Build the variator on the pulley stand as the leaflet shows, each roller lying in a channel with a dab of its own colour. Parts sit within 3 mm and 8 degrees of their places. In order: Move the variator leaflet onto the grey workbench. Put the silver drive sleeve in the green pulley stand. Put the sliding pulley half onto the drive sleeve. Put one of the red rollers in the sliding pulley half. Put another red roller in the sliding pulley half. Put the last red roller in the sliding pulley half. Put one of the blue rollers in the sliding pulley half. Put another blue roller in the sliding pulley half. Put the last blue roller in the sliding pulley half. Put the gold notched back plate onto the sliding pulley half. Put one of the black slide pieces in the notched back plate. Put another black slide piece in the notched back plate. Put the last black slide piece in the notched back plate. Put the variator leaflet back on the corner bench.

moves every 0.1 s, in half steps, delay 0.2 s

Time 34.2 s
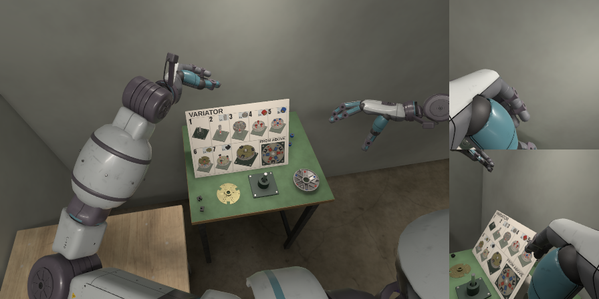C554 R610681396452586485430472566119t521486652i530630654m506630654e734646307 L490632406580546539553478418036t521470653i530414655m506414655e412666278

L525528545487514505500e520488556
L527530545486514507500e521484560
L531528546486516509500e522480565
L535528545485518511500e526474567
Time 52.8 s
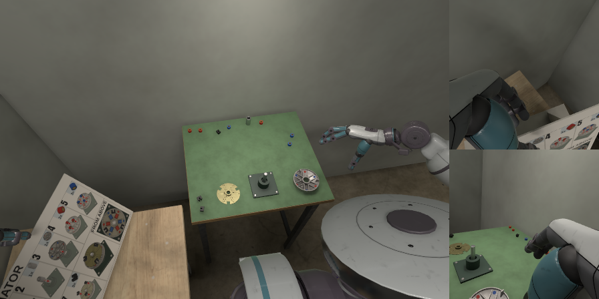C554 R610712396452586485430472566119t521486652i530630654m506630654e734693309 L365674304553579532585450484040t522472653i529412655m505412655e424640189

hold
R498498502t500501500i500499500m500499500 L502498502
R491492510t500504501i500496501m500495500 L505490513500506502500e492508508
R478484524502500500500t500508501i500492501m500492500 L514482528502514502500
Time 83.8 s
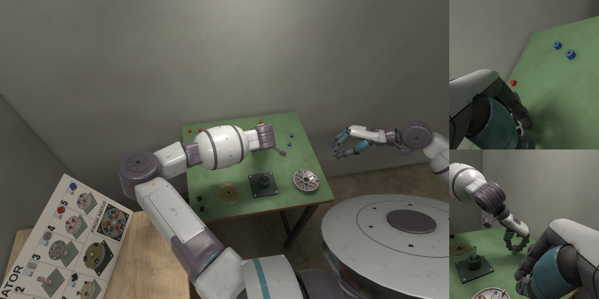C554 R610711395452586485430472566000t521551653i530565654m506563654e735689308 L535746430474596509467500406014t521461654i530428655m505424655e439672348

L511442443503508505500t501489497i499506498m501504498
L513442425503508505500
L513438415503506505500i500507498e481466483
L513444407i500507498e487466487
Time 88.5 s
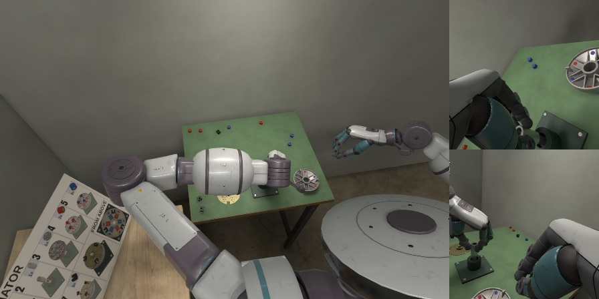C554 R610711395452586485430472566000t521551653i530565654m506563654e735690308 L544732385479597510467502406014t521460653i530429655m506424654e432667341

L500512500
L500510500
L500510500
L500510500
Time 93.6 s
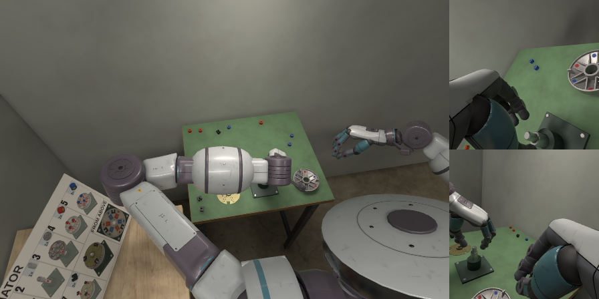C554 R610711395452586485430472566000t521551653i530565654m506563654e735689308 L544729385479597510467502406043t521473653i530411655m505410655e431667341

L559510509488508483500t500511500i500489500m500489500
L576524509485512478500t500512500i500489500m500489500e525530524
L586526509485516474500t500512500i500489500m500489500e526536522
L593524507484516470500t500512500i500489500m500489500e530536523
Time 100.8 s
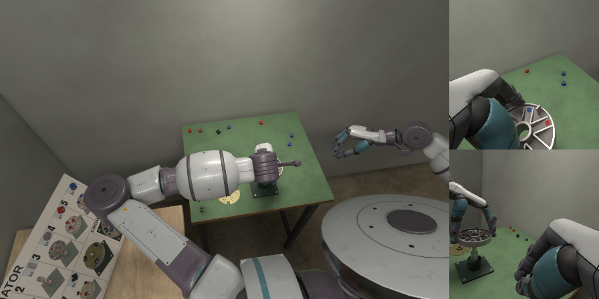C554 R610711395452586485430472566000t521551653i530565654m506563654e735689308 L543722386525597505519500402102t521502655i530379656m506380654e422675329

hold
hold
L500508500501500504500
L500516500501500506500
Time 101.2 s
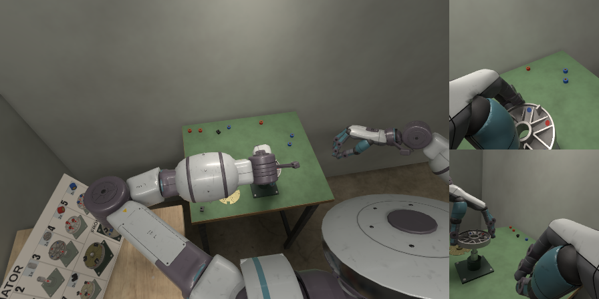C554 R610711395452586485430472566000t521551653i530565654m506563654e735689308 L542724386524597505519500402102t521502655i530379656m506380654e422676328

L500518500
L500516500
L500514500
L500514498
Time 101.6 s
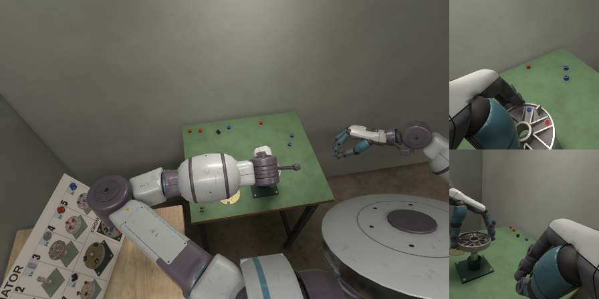C554 R610711395452586485430472566000t521551653i530565654m506563654e735689308 L542727386521598505519501402102t521502655i530379656m506380654e423677330

L500516500
L500518500
L500514500
L500508500e500500500
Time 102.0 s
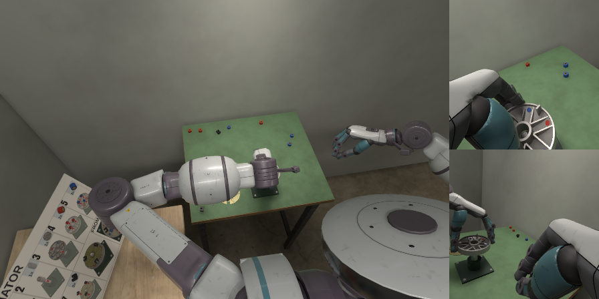C554 R610711395452586485430472566000t521551653i530565654m506563654e735689308 L542730386521598505519501402102t521502655i530379656m506380654e423679329

Le500496500
hold
hold
hold
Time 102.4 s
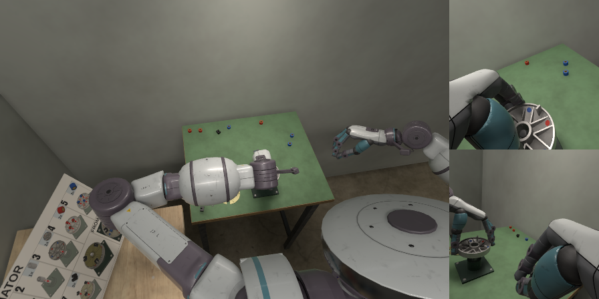C554 R610711395452586485430472566000t521551653i530565654m506563654e735689308 L542732386521598505519501402102t521502655i530379656m506380654e423680329

hold
L498500500
L498502498500498498500
L498504498
L500506500
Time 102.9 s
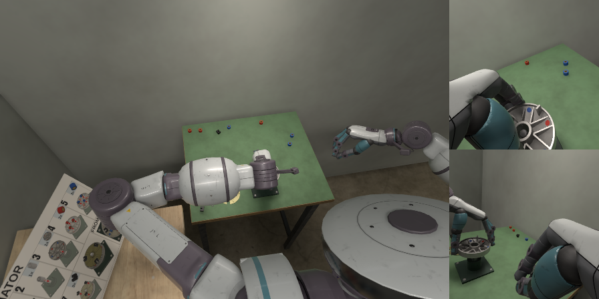C554 R610711395452586485430472566000t521551653i530565654m506563654e735689308 L542732386521598505519501402102t521502655i530379656m506380654e423680329

L500508502t501482502
L500510500
L500510500
L500510498
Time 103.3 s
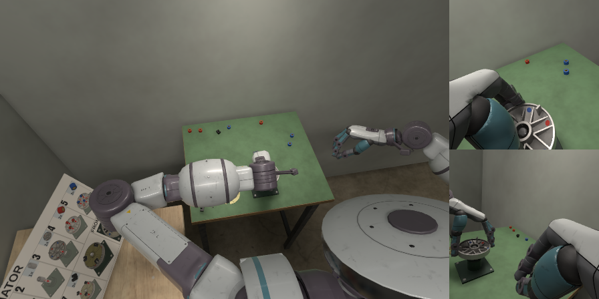C554 R610711395452586485430472566000t521551653i530565654m506563654e735689308 L542734386522597505520501402102t521502655i530379656m506380654e423681329

L500508498
L500508500
L500508500
L500510500
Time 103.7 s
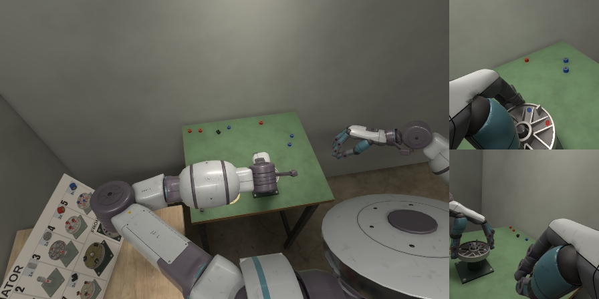C554 R610711395452586485430472566000t521551653i530565654m506563654e735689308 L542736386522597505520501402102t521503655i530379656m506380654e423682328

L500510500
L500510500
L500508500e498500500
L500508500e498500500
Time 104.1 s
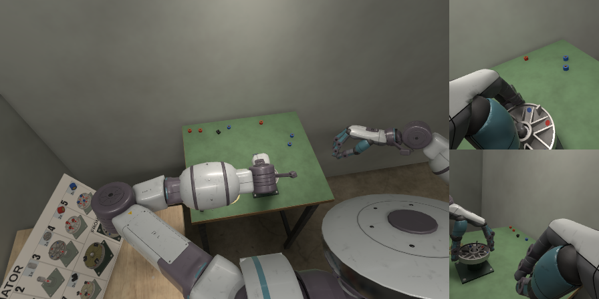C554 R610711395452586485430472566000t521551653i530565654m506563654e735689308 L542738386522597505520501402102t521503655i530379656m506380654e423684328

L500508500e498500500
L500510498
L500508500
hold
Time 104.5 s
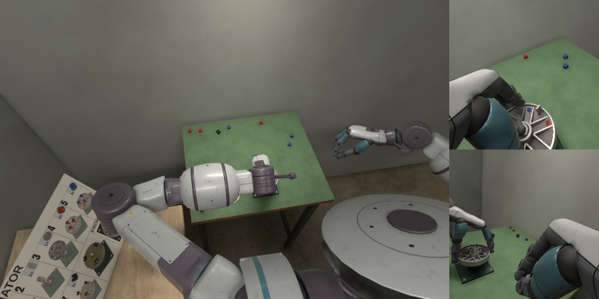C554 R610711395452586485430472566000t521551653i530565654m506563654e735689308 L542740386522597505520501402103t521503655i530379656m506380654e423684328

L500498500
hold
hold
hold
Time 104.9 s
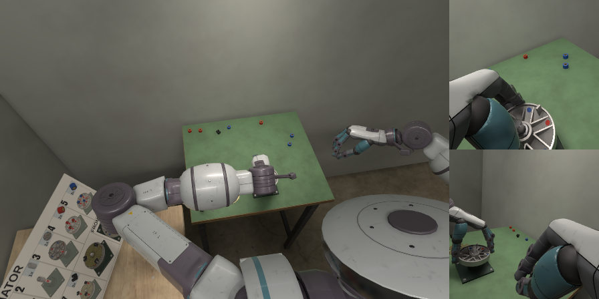C554 R610711395452586485430472566000t521551653i530565654m506563654e735689308 L542740386522597505520501402102t522503655i530379656m506381654e423684328

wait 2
L500500500t499490501i500506501m501505500
Lt500499500i500501500m500501500
Lt500501500i500499500m500499500
L498500498
Li500499500m500499500
Lt500500501m500499500
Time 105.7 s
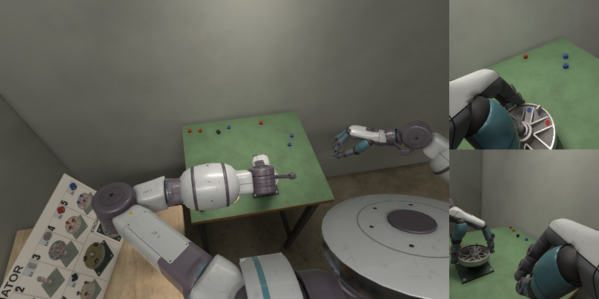C554 R610711395452586485430472566000t521551653i530565654m506563654e735689308 L542740386522597505520501402106t521505654i530378656m506379654e423684328

Lt500503499i500499499m500495500
Lt500506498i500496499m500490500
Lt500506498i500494498
Lt501506498i500492497m500495500
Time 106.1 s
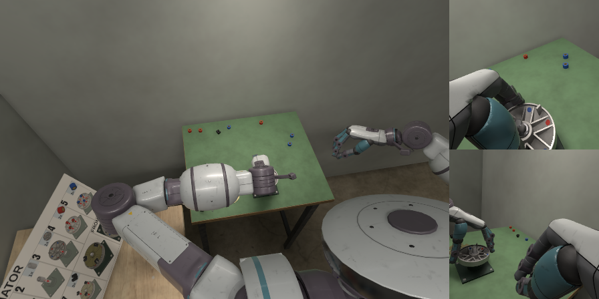C554 R610711395452586485430472566000t521551653i530565654m506563654e735689308 L542740386522597505520501402113t522509653i530376655m506376654e423684328

Lt500504499i500494498
Lt500501500i500497499m500501500
hold
hold
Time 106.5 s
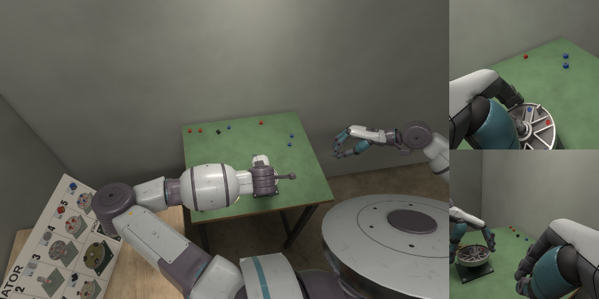C554 R610711395452586485430472566000t521551653i530565654m506563654e735689308 L542740386522597505520501402119t522515651i530372654m506369654e423684328

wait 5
L500496500
L500490500
L500482500
L500474500
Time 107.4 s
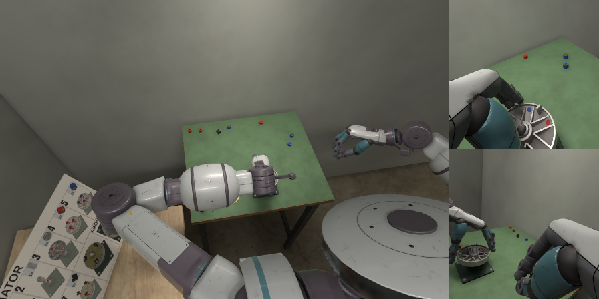C554 R610711395452586485430472566000t521551653i530565654m506563654e735689308 L542740386522597505520501402119t522514652i530372654m506370654e423684328

L500466500
L500470500
L500482500
hold
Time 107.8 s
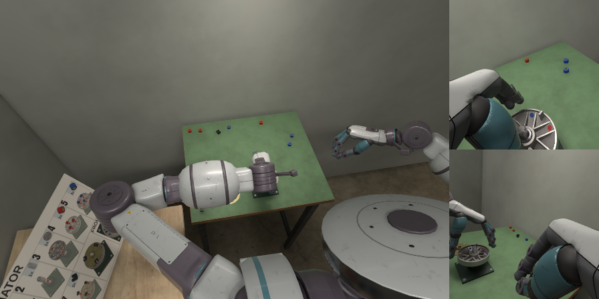C554 R610711395452586485430472566000t521551653i530565654m506563654e735689308 L542734386522597505520501402119t522514652i530372654m506370654e423682328

hold
hold
L500490502
L500478500e496484501
L500474500e499480504
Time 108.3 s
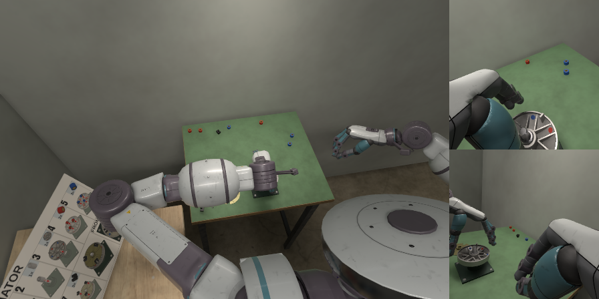C554 R610711395452586485430472566000t521551653i530565654m506563654e735689308 L542733385522597505520501402119t522514652i530372654m506370654e423681328

L500478500
L500488500
hold
hold
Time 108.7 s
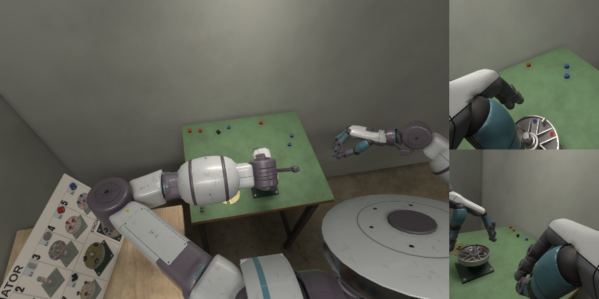C554 R610711395452586485430472566000t521551653i530565654m506563654e735689308 L542728386522597505520501402119t522514652i530372654m506370654e423678329

hold
Li499499499m500508500
Li496499499m500539493
Li494498499m501567467
Li494496498m502563446
Li497496498m499535453
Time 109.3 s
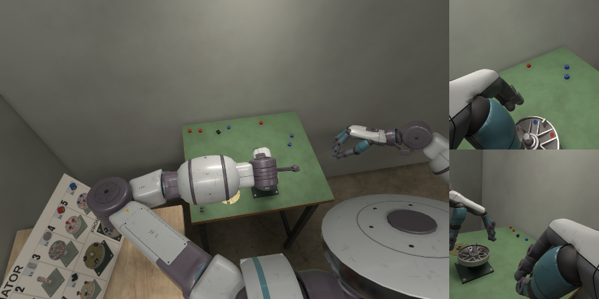C554 R610711395452586485430472566000t521551653i530565654m506563654e735689308 L542728386522597505520501402115t522514652i528374655m506383654e423678329

Li497495498
Li498496499m501502489
Li498496498m501501493
L500498502t500499500i498503500
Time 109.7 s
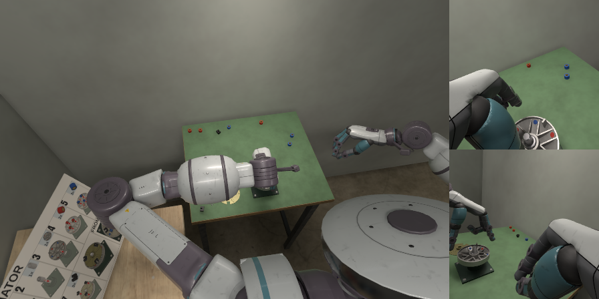C554 R610711395452586485430472566000t521551653i530565654m506563654e735689308 L542728386522597505520501402084t522514652i524375654m507445600e423678329

L491490512502502502500t500495501i499508501
L478482526501504506500t499492501i499511501
L457486544501508513500t499490501i500511501
L442496556502514519500t499490500i500510500e481474477
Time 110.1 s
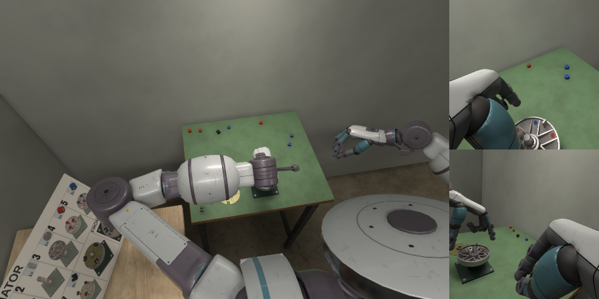C554 R610711395452586485430472566000t521551653i530565654m506563654e735689308 L541727386522597505520501402081t522512652i522376654m508445594e422678329

L429510568503518523500t500489500i500510500e481476475
L421516574504520526500t500489500i500511499e483482476
L419522578504522526500t500489500i500511493e483488476
L419520578506524526500t500490497i501511488e486490478
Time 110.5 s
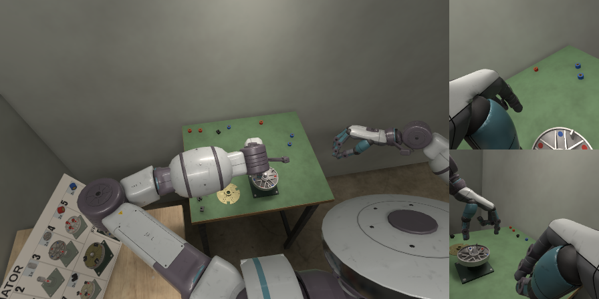C554 R610711395452586485430472566000t521551653i530565654m506563654e735689308 L530726397510599505511504401061t521499653i521389654m508445593e419673325

L419522578506526526500t501489490i503509483e488490481
L419524576506528526500t502489483i503509487e489494483
L419522576508528527500t502491483i502509493e491494486
L419524576509528525500t501493489i501510498e492496488
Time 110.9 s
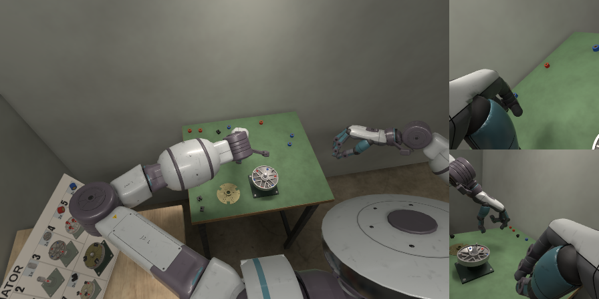C554 R610711395452586485430472566000t521551653i530565654m506563654e735689308 L513731412493599507493507400040t522485650i523405642m508445593e416670321

L419522576509530525500t501492496i501505500e494496490
L419522576509530525500t500491499i500504500e495496493
L419520576511530523500t500501501m500500499e495494493
L419520576511532523500t500498499i501507497m500500496
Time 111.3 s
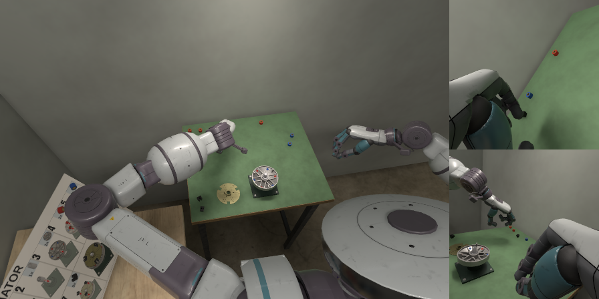C554 R610711395452586485430472566000t521551653i530565654m506563654e735689308 L496735428477596515472508404023t524474634i525416635m508446593e415669319

L417522575512532521500t500500499i500501500m500500499
L418522573512532521500t500496499m500500501
L420522570512530519500i500499501m500500502
L428522564510528519500t501493498i501506498m500500498
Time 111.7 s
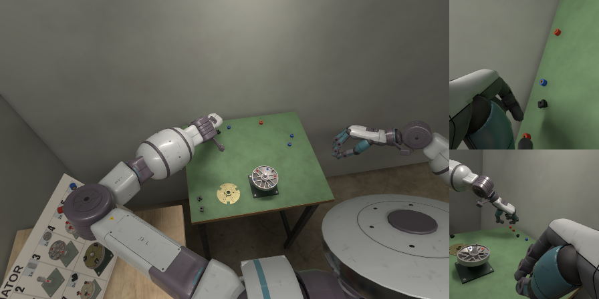C554 R610711395452586485430472566000t521551653i530565654m506563654e735689308 L478739444467590527450507414017t524470633i526420634m508446591e415668318

L439524552509524514500t500498500i500499500m500500501e507494514
L451524542508520510500m500500501e506494510
L463526526506512508500e505500507
L476522517503506505500
